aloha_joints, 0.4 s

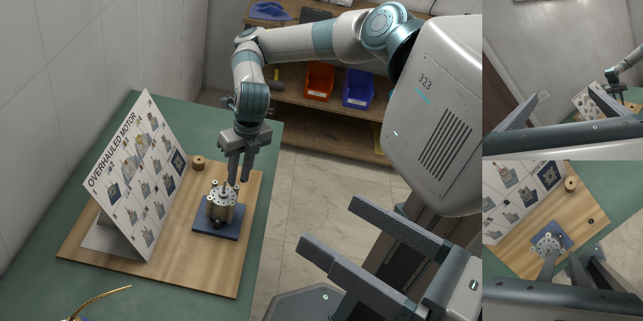R joints 32 56 -53 141 -120 102 151, 362 -276 977, 0 0 -100, -98 -17 0, 29. L joints 29 26 24 143 -85 85 -15, 460 188 1391, 48 -87 -7, -85 -45 -27, 128. Torso joints 877. Base. Camera 730 433 1783, -34 -65 -68, -93 35 13
[0.512, 0.462, 0.421, 2.501, -1.480, 1.484, -0.268, 1.00, 0.551, 0.977, -0.918, 2.455, -2.096, 1.788, 2.632, 0.23, 0.877, 0.000, 0.000, 0.000]

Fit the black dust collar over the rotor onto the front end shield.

[0.512, 0.462, 0.421, 2.501, -1.480, 1.485, -0.268, 1.00, 0.556, 0.977, -0.915, 2.458, -2.087, 1.795, 2.635, 0.23, 0.877, 0.000, 0.000, 0.000]
